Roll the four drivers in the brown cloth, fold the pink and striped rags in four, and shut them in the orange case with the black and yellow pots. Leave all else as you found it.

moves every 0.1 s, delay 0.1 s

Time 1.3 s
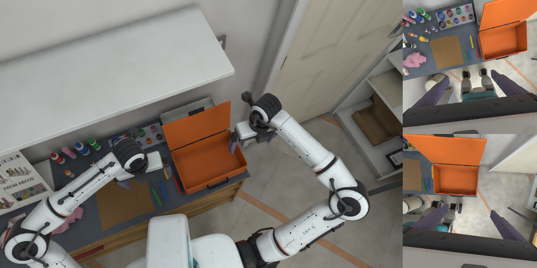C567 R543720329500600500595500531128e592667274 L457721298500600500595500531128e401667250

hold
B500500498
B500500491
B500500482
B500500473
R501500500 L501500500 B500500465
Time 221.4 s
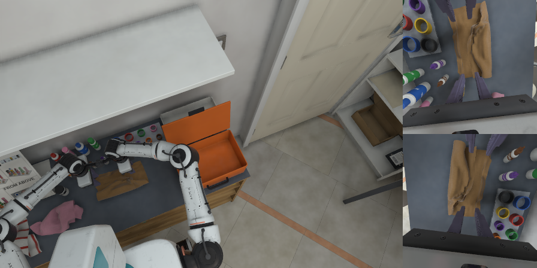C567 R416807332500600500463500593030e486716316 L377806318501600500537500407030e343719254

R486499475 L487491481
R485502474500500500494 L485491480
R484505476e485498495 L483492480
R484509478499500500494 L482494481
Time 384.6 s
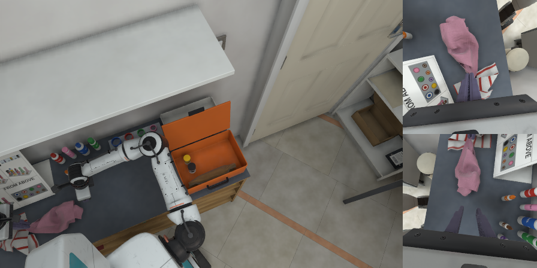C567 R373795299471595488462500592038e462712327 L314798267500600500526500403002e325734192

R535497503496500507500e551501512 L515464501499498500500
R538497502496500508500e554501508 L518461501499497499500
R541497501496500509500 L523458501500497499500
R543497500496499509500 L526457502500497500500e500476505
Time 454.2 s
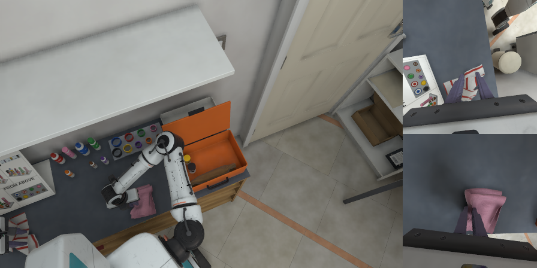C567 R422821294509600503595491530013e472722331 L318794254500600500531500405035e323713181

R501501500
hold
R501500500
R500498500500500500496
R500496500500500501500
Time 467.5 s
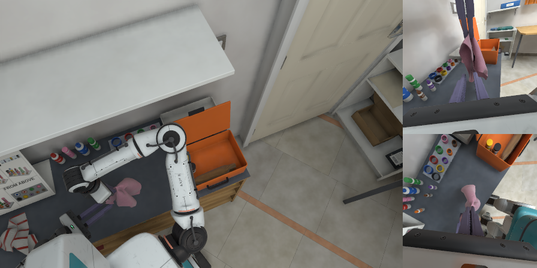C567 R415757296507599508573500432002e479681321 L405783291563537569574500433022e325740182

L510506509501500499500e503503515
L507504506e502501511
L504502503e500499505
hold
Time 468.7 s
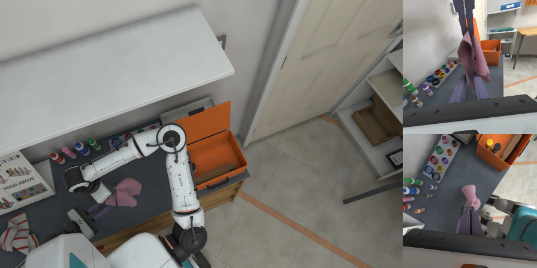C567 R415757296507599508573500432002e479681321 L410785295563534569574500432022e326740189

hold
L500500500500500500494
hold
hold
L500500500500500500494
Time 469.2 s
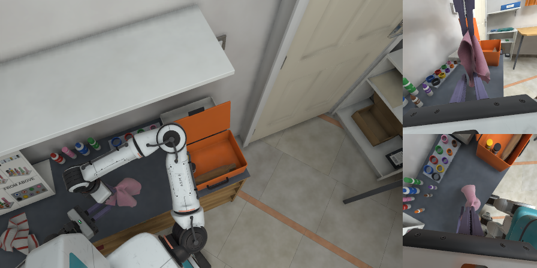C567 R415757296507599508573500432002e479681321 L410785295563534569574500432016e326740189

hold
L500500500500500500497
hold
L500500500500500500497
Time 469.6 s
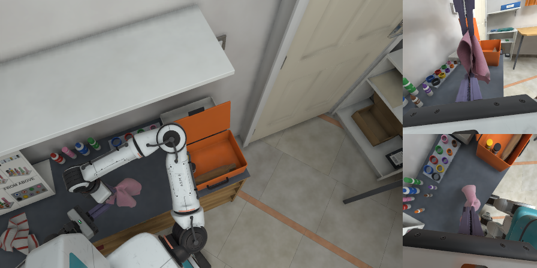C567 R415757296507599508573500432002e479681321 L410785295563534569574500432004e326740189

hold
hold
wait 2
R500499500500500500526 L493494495498500502504
R500498500 L487487490496501504500
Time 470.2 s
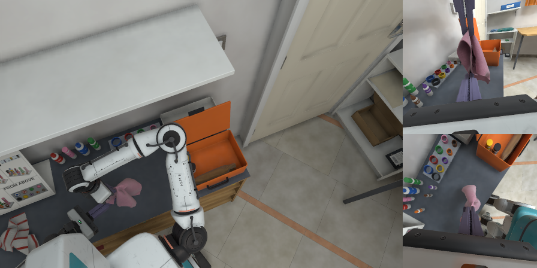C567 R415757296507599508573500432002e479681321 L410785295563534569574500432002e326740189

R500497500 L481481486494502506500
R500497500 L478477484493502507500
R500498500500499500500 L477475485492502508500e496469484
R501499500500497500500 L479476487492502508500e497470488
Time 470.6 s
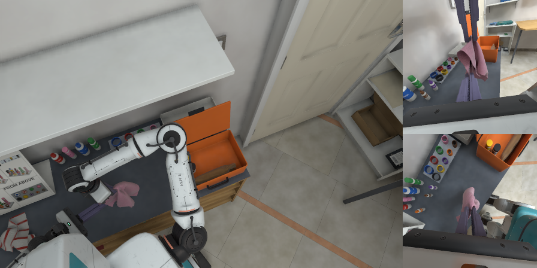C567 R415756296507599508573500432021e479681321 L402777289561545565573500431002e323729183

R505501502499491500500 L480476489492503508500
R510502504499485500500 L480476490492503508500
R516503507499482500500 L480477491492503509500
R521503509498482501500 L481477492492503509500
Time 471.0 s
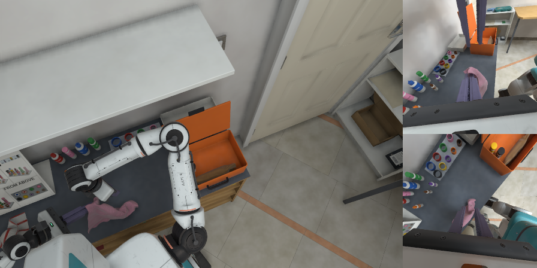C567 R417756297506600508582500442028e482682322 L393767284557560557570500429002e323717178

R523504510498482501500 L483477492491504509500
R523505511499482501500 L484478493491504509500
R520505510499482500500 L485482494492503509500e505477509
R516505508499482500500 L487484495493503509500
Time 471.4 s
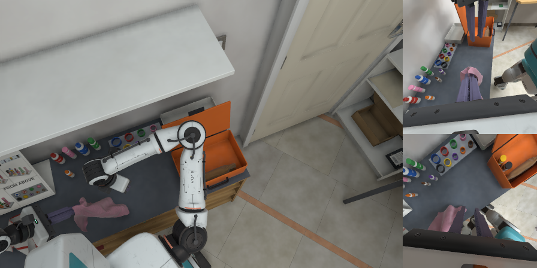C567 R426757301502600506594500467028e494688326 L385757280551573545566500425002e324709180

R509505505499482500500e515507501 L490487496493503508500
R502505502499482501500 L493489497494502507500
R499505501500483502500 L494491497496502506500
R498505501501483503500 L495491497497502505500
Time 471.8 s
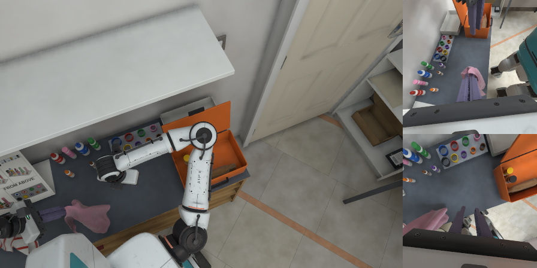C567 R431760304499600505600501494028e501692327 L380751278543583535563500423002e326701184

R497506501501482503500 L495491498497502505500
R497507501501482502500 L495492498496501505500
R497507500500483502500 L495493498496501505500
R496507500500482503500 L495493498497502505500
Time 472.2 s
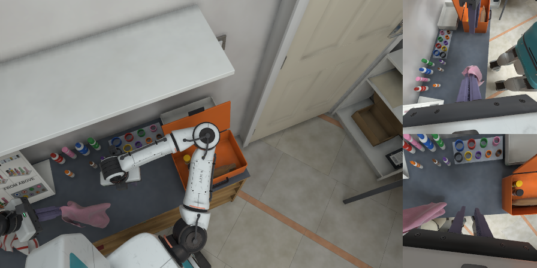C567 R430762304494600505598505520028e504695328 L378747277537588530562500421002e328696187

R496506500501482503500 L496493498497502505500
R496507500501483503500 L496494498496502505500
R496507499500483503500e504504500 L496494499496502505500
R496508499500482502500 L496495499496502505500
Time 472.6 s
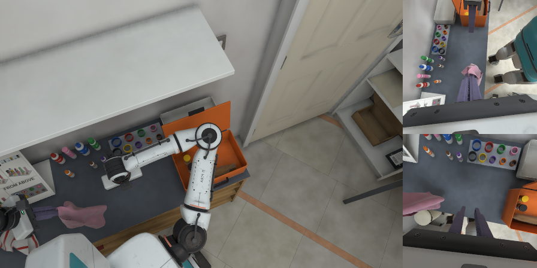C567 R428765304488599504589509545028e506699329 L376744276531592524559501420002e330693190

R496508499501482503500 L496495498497501505500
R496508499501482503500 L496496498497501505500
R496507499500482503500 L497495499497502505500
R495508499500483502500 L497495499496502505500
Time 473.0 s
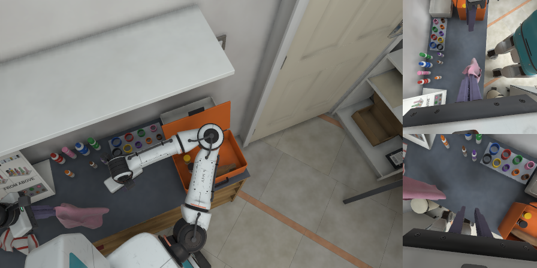C567 R426769303484599501573511568028e507702329 L374742275525595518558501418002e332689193

R495508499501483503500 L498496499496502505500e507490506
R496508498501482503500 L498497499497502505500e508490507
R497508498501482503500 L498497499497502505500
R496508499501483504500 L498497499497501505500
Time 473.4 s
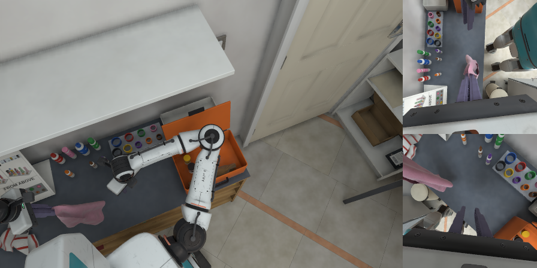C567 R424772303480598497551513585028e509705330 L373740275518598512555500416002e335685197

R495508499501485507500 L499497499497501504500
R494508498501486511500 L499497499498502503500
R494508497501487513500 L500497500499502502500
R494507497501488513500 L500497500499501502500
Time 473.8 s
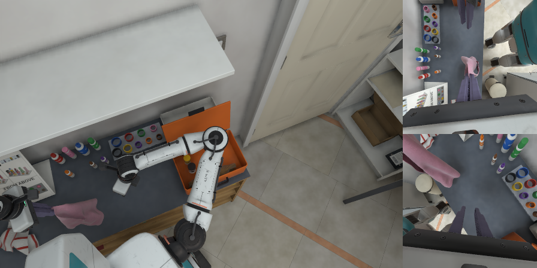C567 R422776302471595492528516595028e513710329 L373739274513599508553500415002e337683200

R494507497501488512500 L499497500499501502500
R494508497501487512500 L499497500499501502500
R494508496502487513500 L499498500498502502500
R494508496501487513500 L500498500498502503500
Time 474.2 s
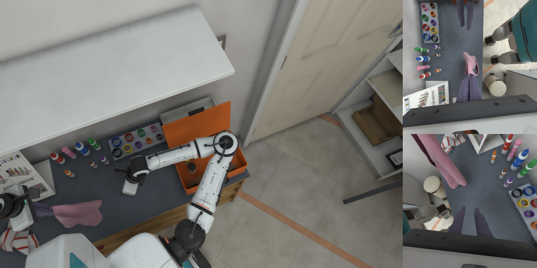C567 R419779301456589487506518598028e522716327 L372737274510599506552500414002e339682201

R494508495501487513500 L500498499
R494508495501487513500 L499498499499501502500
R494508494501487513500 L499498499499502502500
R495508495501487512500 L500498500499502503500
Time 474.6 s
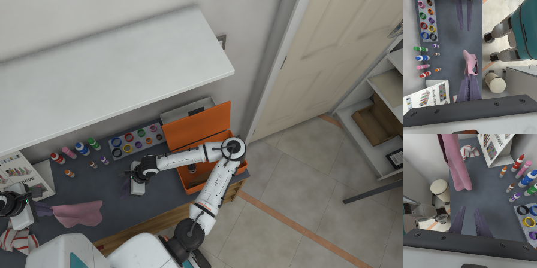C567 R417783299443579478483515597028e529721324 L372736274507600504550500413002e340681203

R495508494501487512500e506505497 L500498501499501503500
R495508494502487513500e503503498 L499498500498501502500
R495509494502487513500e501506499 L498499500498501502500
R496508494501488512500 L499500500499502502500
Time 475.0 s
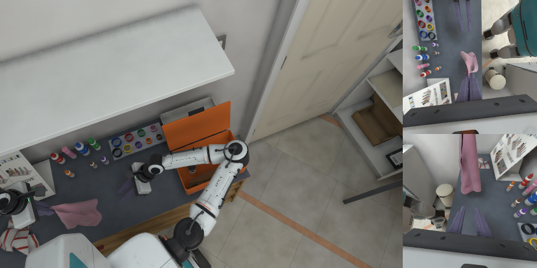C567 R414786296434568467462509592028e532724322 L372736274503600502548500412002e342679205

R497506495501490510500 L500500500499501502500
R497504497501493507500
R498502498501496504500 L500500500500501501500
hold
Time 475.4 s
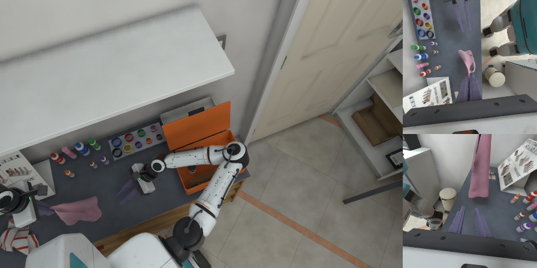C567 R413789294431558457449502586028e531727322 L372735274500600500547500412002e343679206

L500500500500500500500
hold
hold
hold
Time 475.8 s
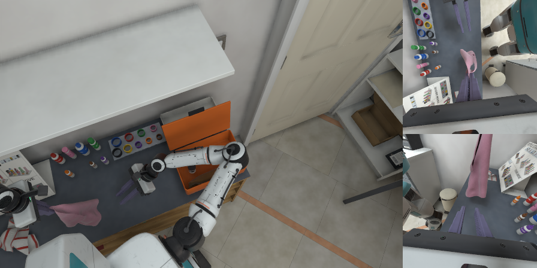C567 R413789294430557457448500585028e531728322 L372735274500600500547500411002e343679206

hold
hold
hold
hold
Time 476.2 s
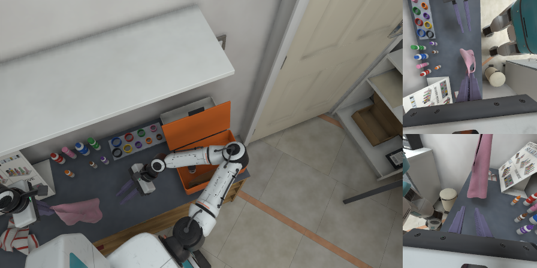C567 R413789294430557457448500585028e531728322 L372736274500600500547500412002e343679206

hold
hold
hold
hold
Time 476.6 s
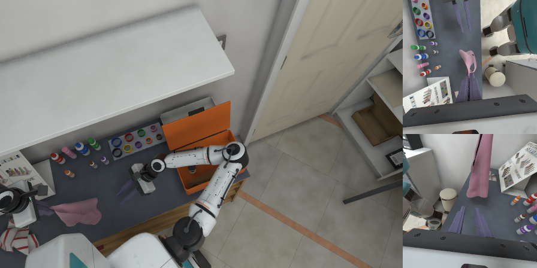C567 R413789294430557457448500585028e531728322 L372736274500600500547500412002e343679206

hold
hold
hold
hold
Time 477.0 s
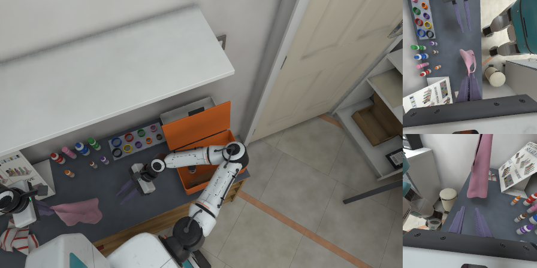C567 R413789294430557457448500585028e531728322 L372736274500600500547500412002e343679206

hold
hold
hold
hold
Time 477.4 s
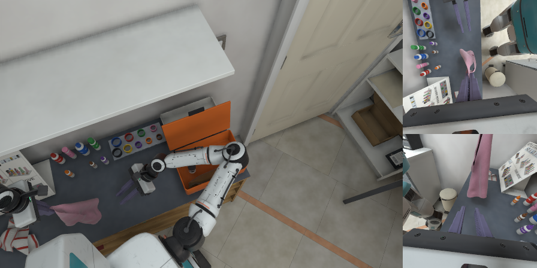C567 R413789294430557457448500585028e531728322 L372736274500600500547500412002e343679206

hold
hold
hold
hold
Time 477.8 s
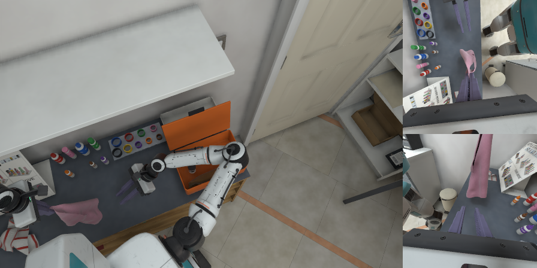C567 R413789294430557457448500585028e531728322 L372736274500600500547500412002e343679206

hold
hold
hold
hold
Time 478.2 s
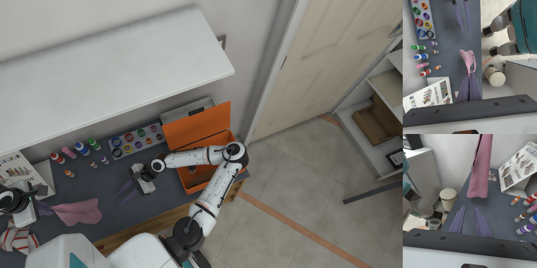C567 R413789294430557457448500585028e531728322 L372736274500600500547500412002e343679206

hold
hold
R497493498500500501500
R493485495499500502497
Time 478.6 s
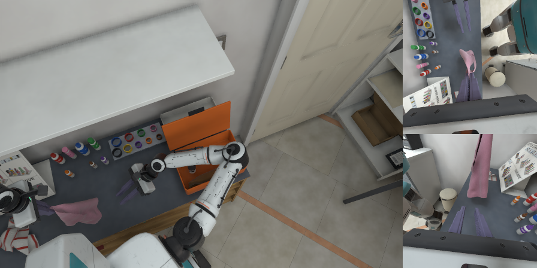C567 R413789294430557457448500585028e531728322 L372736274500600500547500412002e343679206

R489477493498500502500
R486472491498500503500
R485470490498500503500
R484469490498500504497
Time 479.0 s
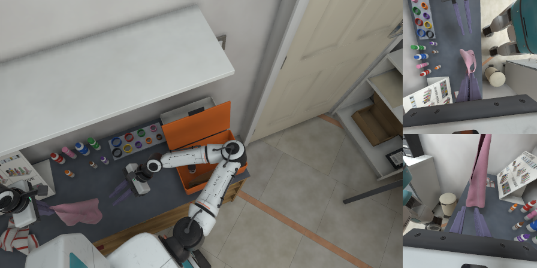C567 R408778290428554456448500585025e530726323 L372736274500600500547500412002e343679206

R485469490498500504500
R485469490498500504500
R485470490498500503500e488491506
R485470490498500503496e488490507
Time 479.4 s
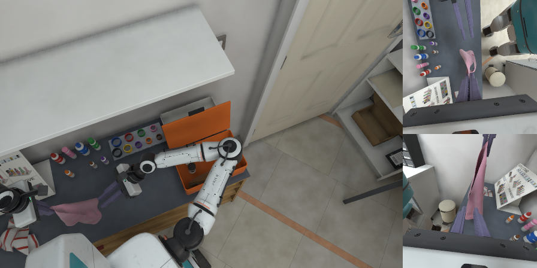C567 R401765286426549454448500585022e526724325 L372736274500600500547500412002e343679206

R485470490498500504500e489491505
R486471490498500504500
R488475492498500503500
R492484495
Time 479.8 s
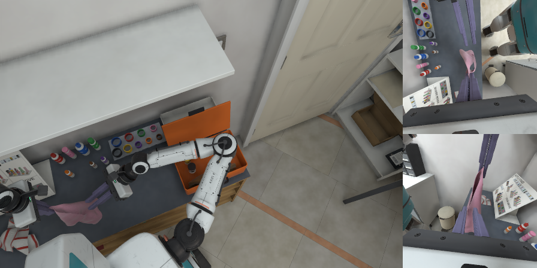C567 R395752282423544453448500585018e521720328 L372736274500600500547500412002e343679206

R496492498499500501500
hold
hold
R500500500
